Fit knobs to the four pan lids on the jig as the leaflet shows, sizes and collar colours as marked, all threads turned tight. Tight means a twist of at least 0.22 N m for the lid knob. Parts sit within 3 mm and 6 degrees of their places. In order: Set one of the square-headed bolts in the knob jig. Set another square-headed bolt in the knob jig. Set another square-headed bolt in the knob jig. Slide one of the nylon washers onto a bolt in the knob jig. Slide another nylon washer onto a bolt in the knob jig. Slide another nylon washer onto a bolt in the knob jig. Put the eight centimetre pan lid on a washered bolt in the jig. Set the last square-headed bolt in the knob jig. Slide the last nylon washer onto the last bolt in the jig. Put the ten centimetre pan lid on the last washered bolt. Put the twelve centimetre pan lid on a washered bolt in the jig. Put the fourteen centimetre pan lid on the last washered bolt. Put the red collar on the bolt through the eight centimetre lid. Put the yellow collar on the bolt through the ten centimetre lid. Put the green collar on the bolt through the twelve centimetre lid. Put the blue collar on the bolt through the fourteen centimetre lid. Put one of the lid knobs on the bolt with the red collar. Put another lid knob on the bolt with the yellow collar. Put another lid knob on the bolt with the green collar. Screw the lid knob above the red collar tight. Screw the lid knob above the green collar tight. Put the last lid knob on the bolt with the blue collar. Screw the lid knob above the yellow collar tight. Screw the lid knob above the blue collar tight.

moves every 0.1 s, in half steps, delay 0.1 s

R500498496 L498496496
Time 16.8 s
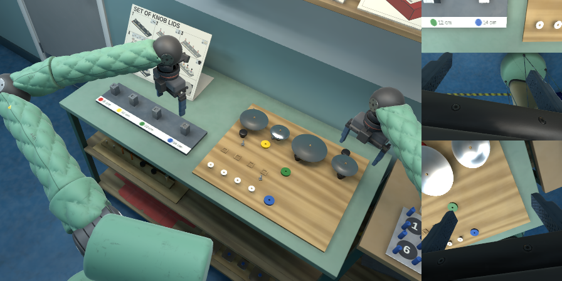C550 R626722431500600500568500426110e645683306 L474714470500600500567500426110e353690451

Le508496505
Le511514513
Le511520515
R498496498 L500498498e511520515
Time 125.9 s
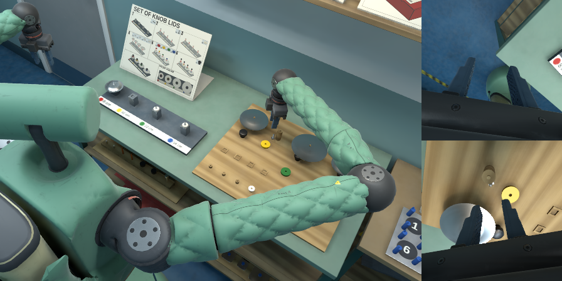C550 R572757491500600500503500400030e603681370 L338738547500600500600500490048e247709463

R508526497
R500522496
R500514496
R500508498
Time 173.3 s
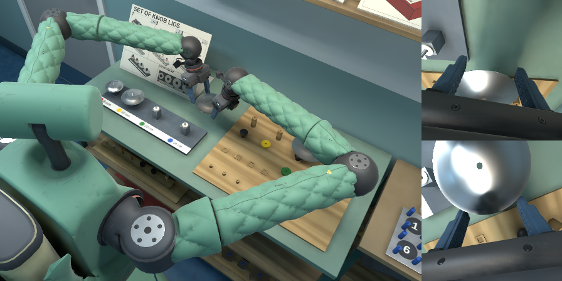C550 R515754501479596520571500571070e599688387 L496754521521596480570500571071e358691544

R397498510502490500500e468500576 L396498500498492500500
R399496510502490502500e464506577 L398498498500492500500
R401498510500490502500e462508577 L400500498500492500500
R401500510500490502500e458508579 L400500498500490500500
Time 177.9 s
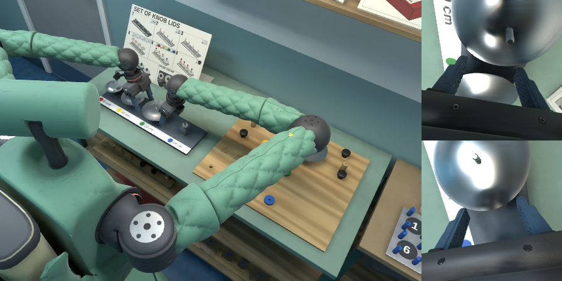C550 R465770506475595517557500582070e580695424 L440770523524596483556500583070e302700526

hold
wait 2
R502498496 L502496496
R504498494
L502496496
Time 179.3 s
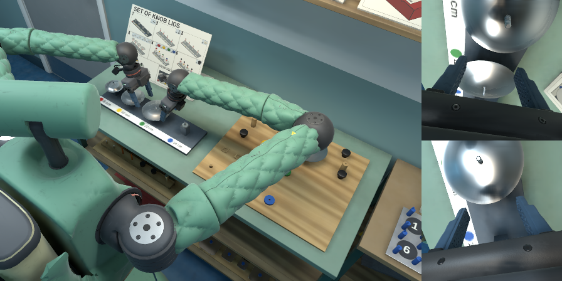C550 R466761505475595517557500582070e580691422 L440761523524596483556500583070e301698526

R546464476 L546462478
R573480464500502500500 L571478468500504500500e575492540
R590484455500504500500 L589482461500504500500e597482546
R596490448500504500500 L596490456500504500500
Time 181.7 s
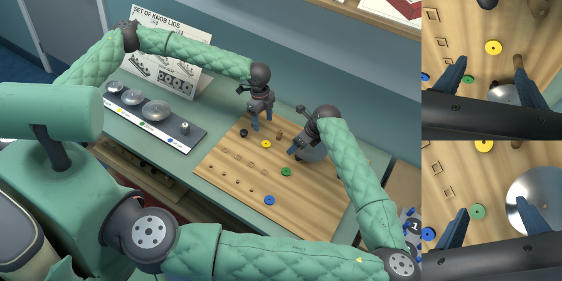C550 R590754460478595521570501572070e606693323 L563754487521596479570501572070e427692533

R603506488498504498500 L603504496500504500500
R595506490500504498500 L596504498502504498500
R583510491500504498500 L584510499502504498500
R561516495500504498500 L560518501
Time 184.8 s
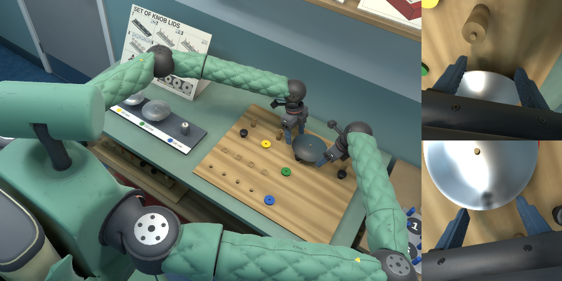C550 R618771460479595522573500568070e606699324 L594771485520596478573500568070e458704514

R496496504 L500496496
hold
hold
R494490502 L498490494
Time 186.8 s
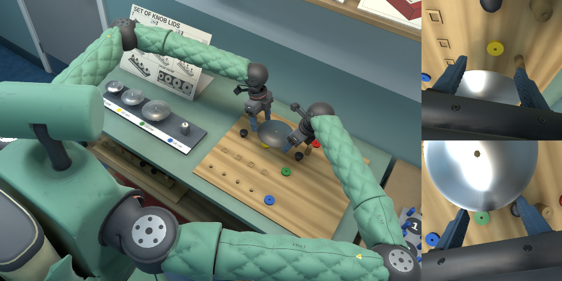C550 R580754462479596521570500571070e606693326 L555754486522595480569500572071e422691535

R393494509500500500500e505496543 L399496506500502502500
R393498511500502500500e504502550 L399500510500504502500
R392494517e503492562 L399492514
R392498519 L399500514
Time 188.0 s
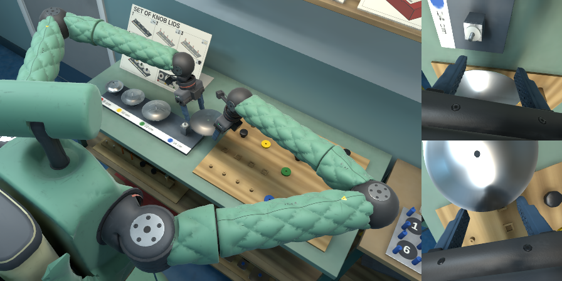C550 R517754476478596519566500575070e605688366 L491754498522596481565500576071e358690544

R419508532500488500500 L416508517500490500500
R434514525500492502500 L433514513
R453516516502496502500 L455518508500496500500
R475516508 L478516502
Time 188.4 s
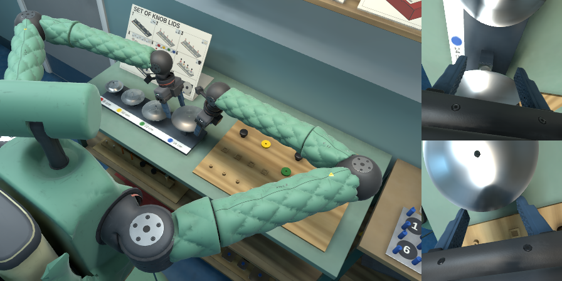C550 R500756482477596517561500579070e600688383 L473756502524596482561500580071e338692541

R490512503 L494512498
R498514500 L502514494
R498516498 L502516494
R498514500 L502514496
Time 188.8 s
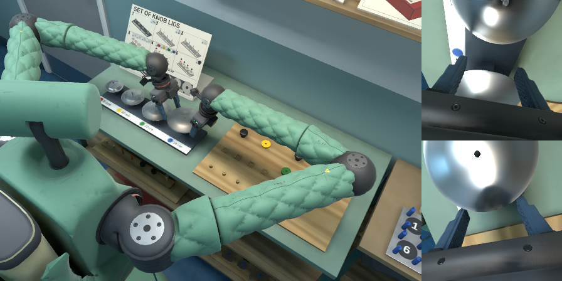C550 R497760483477596517560500580070e599690387 L470760503523596483560500580070e335694540

R498510500 L502510496
R498506500 L502506496
R498504500 L502504494
R498502500 L502502496
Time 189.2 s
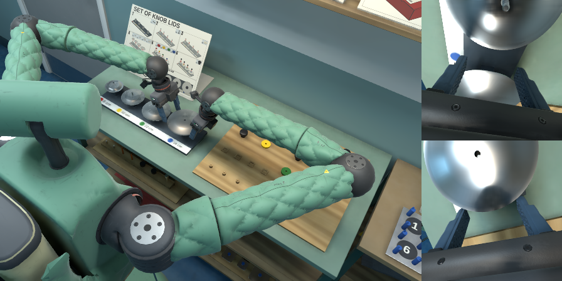C550 R497763483477596517560500580070e599692387 L470763503523596483560500580070e335696540

R498502500e500502504 L502502496
Le508498503
hold
hold
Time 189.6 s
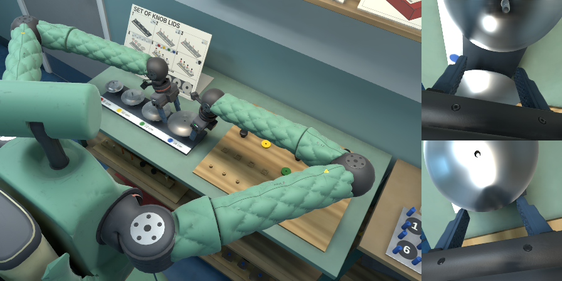C550 R497764483477596517560500580070e599692387 L470764503523596483560500580071e335696540

hold
R498498500 L502498496
R498500500 L502500496
R498502500 L502502496
R498502500 L502504494
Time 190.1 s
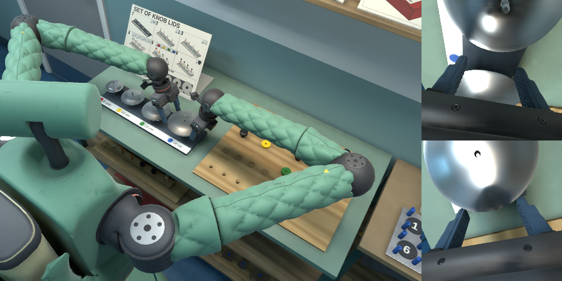C550 R497765483477596517560500580070e599692387 L470765503523596483560500580071e335696540

R498504500 L502504494
R498506500 L502506496
R498510500 L502510496
R498512500 L502512496
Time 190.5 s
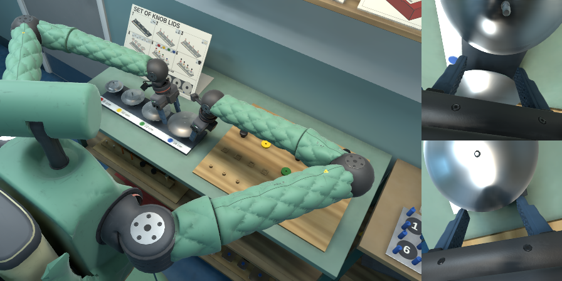C550 R497766483477596517560500580070e599693387 L470766503523596483560500580071e335696541

R498514500 L502512494
R498512500 L502510494
R498506500 L502506494
L502500496
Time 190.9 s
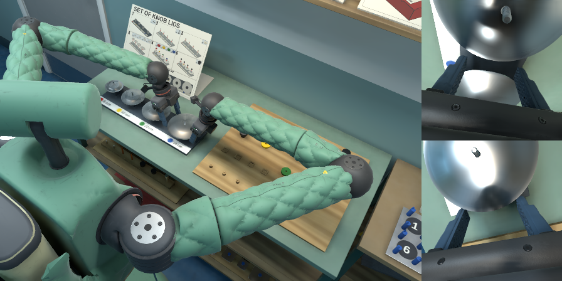C550 R497769483477596517560500580070e599695387 L470769503523596483560500580071e336698541

hold
hold
R500498496 L498498498
R504498494 L496498502
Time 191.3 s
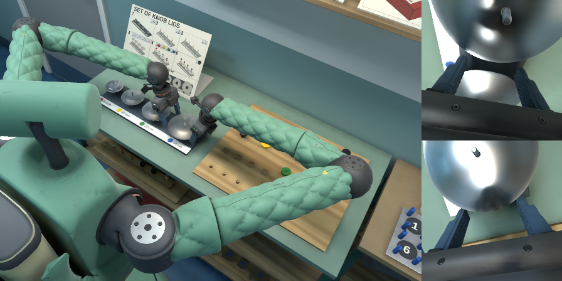C550 R497770483477596517560500580070e599695387 L470770503523596483560500580071e336698541

R509498493 L492498503
R509496491 L492496503
R507496493 L494496502
hold
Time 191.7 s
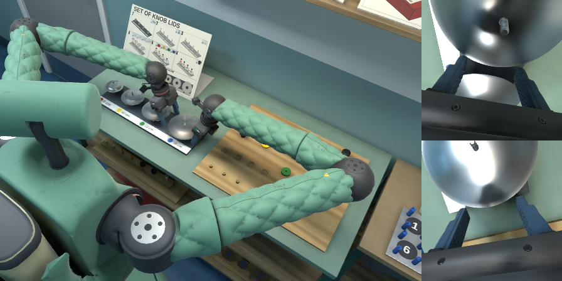C550 R498770482476596518560500580070e600695385 L468770504524596482560500580070e334699540

R500498498
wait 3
R500498496 L502496496
R502498494 L504498494
hold
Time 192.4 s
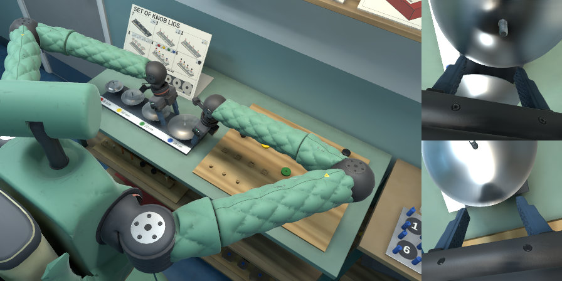C550 R499770482476596518560500580070e600695385 L468770504524596482560500580070e333699540

hold
hold
R498488498 L500486498
R498478498 L500472498
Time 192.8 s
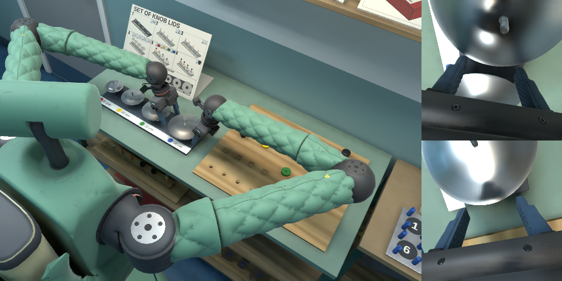C550 R499770482476596518560500580070e600696384 L469770504524596482560500580070e334699540

R500468498 L500460498
R504462496e498482500 L498454496
R520462498498506500500 L496442498502504500500e502472500
R542468499494514502500 L492430501504510500500
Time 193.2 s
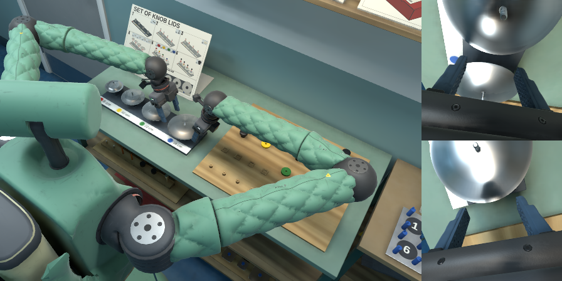C550 R499764482476596518560500580070e600692384 L469763504524596482560500580070e333696540

R566478499492524501500 L480418504506516500500
R585488497490530501500 L463412509508518503500
R592490499490532499500 L440414517508520503500
R594492500490532499500 L422428524508520503500
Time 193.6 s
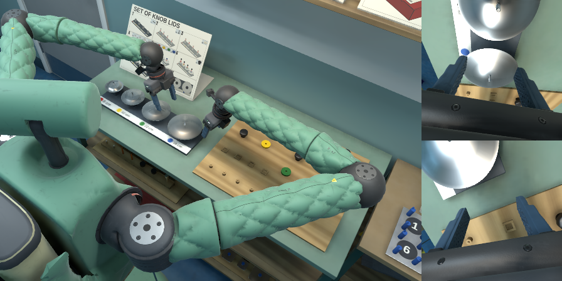C550 R512760482478596516572505569070e603689376 L464747506522596484567497574070e329689538

R594494500488534499500 L405448531508520503500e415492465
R594496502490534499482e504496470 L397464532508522503478e411500459
R598498502490534497500e504494474 L393478536508522503500e407508452
R598496500490534497500e504498476 L393488536506520504500
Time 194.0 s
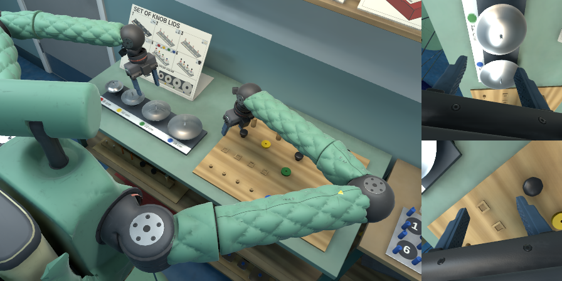C550 R532759482482598513587509549068e605689366 L445735512518597487578494562070e310686530

R598498500490534497500e504500480 L393494536506520504500
R598498500492534497500e501500486 L391498533508522505500
R596498500492532497500e501500490 L391498533508522505500
R598498498492534497500e500500494 L389498535508520505500
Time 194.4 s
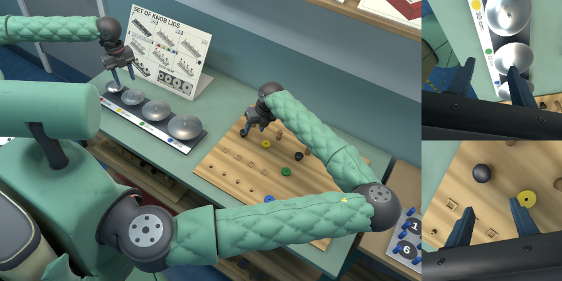C550 R553759483486599510596511525052e605687360 L423734520515598489587493549048e289690517

R598498500492534497500 L389498535506520504500
R598500500492534497500 L391500533506522504500
R598500500492534495500 L393498536508522505500
R596498498492534495500e500500504 L395496536508520505500
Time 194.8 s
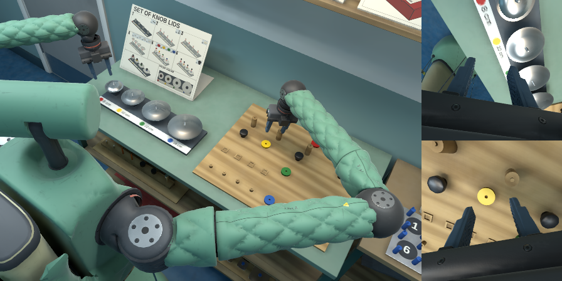C550 R574759483490599507599510500052e606687357 L399734527511599492594493535048e271695501

R598498500494534496500e499498508 L391498535506520504500
R596500500494534496500e499500514 L391498533506520504500
R596504500494534496500e498502520 L391498533506522506500
R596506500494534494500e498504524 L393498534506522506500e464524447
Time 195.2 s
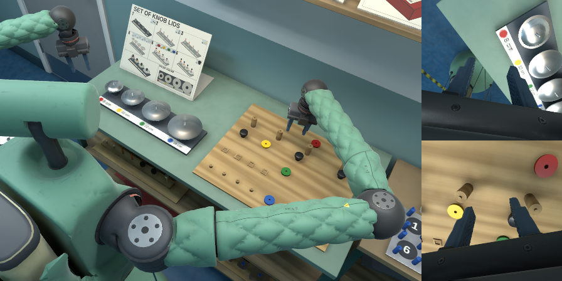C550 R594759484494600504597507475052e606687356 L376734535508600495598494520048e259699485

R588508499494534494500e496500524 L393500536506520504500
R576512498496534494500 L393502534506520504500
R556514498498528496500 L403504530506522506500
R538520497498518496500 L418506526506520506500
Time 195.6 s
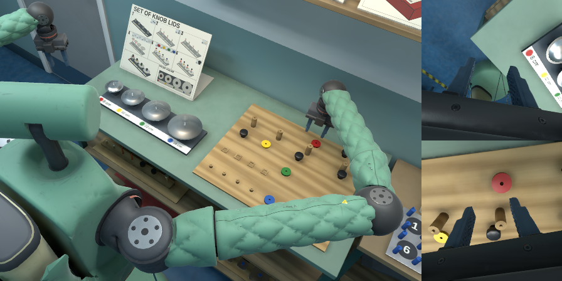C550 R613761484498600501587502451052e606687358 L353735543504600497600496504048e250706471

R520526498498510498500 L436514521504516504500
R504524498 L457516515504512504500
R500522498 L477510506
R500516498 L492502499
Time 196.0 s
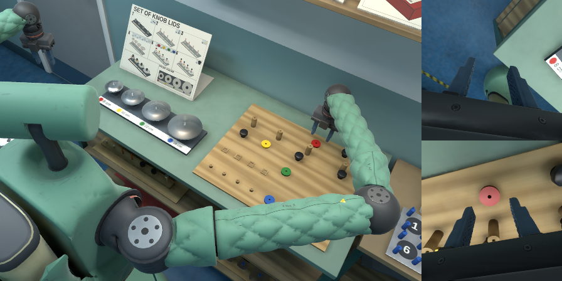C550 R618767484499600500582500443052e606689360 L339738548501600500600499491048e247706463

R500510498 L500496496500500500500
R500506498 L500496496
hold
hold
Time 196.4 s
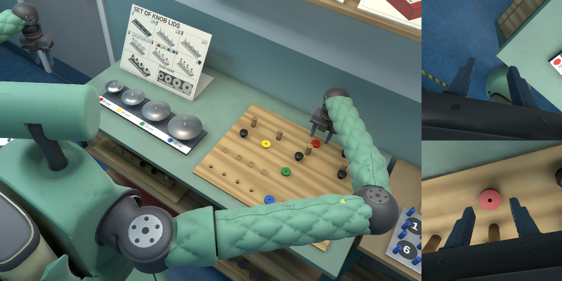C550 R618770484500600500582500443052e606691360 L337739548500600500600500490048e247706462

hold
R498506498
R496518498
R496530498e499510518
R498534498 Le507498513
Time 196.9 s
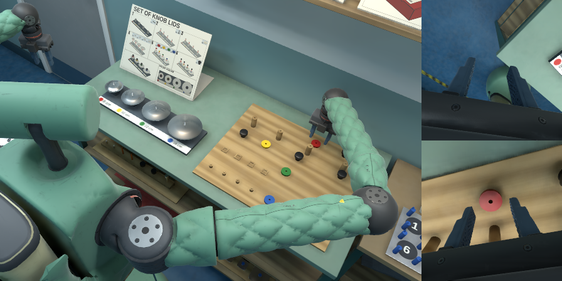C550 R617772485500600500582500443052e606692361 L337739548500600500600500490048e247706462

R500526498
R500516498
hold
hold
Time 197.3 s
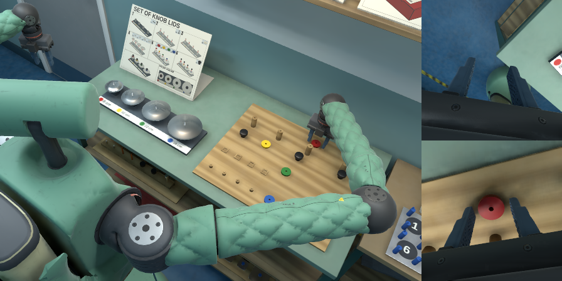C550 R617778485500600500582500443052e606693362 L337739548500600500600500490048e247707462

R500498496500500500460
R500498496500500500460
R500498498500500500460
R500498498500500500460
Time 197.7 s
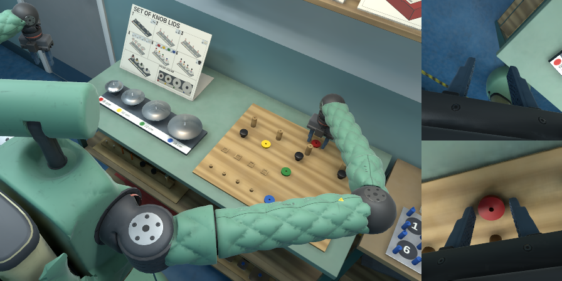C550 R617778485500600500582500443041e606693362 L337739548500600500600500490048e247707462

hold
hold
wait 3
R500486498
R500472498
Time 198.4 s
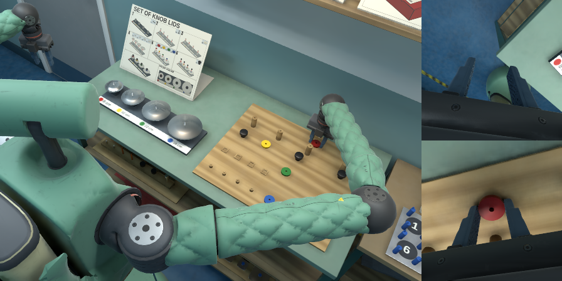C550 R617778485500600500582500443036e606693362 L337739548500600500600500490048e247707462

R498458498
R496450498
R486436499
R474424500
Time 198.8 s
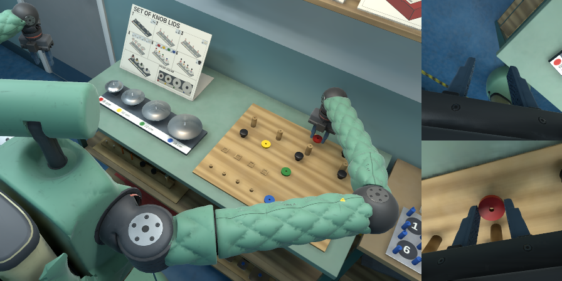C550 R617769485500600500582500443036e606690361 L337739548500600500600500490048e247707462

R450420502e495468508
R429424506e493462513
R409438509 L500496498e505492512
R399454510
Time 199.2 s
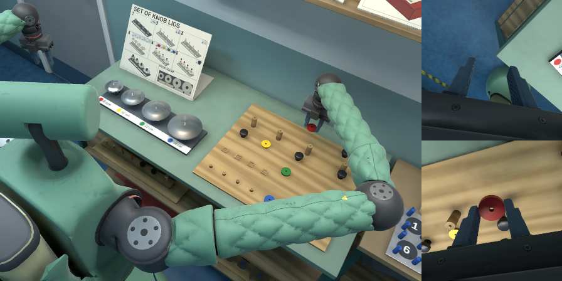C550 R605754486500600500582500443036e605683360 L337739548500600500600500490048e247708462

R395472510
R395488510
R393492511
R391494511e490492545
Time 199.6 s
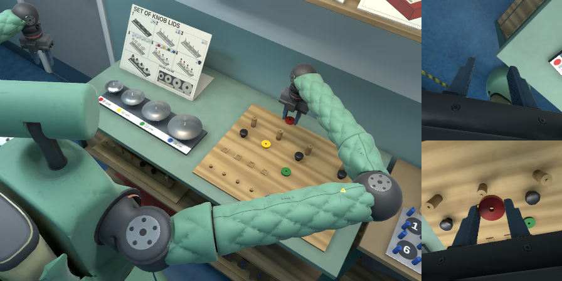C550 R582748489500600500582500443036e604680364 L337739548500600500600500490048e247707462

R389498509e488490551
R391498509e488492551
R391498509e485494557
R391498509e483494561
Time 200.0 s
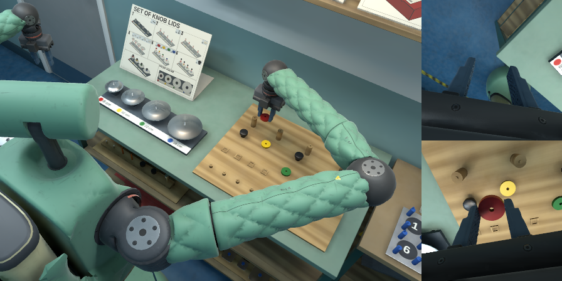C550 R558748491500600500582500443036e602677372 L337739548500600500600500490048e247707462

R389498511e481492565
R391496511
R389496511
R389498511e470494578
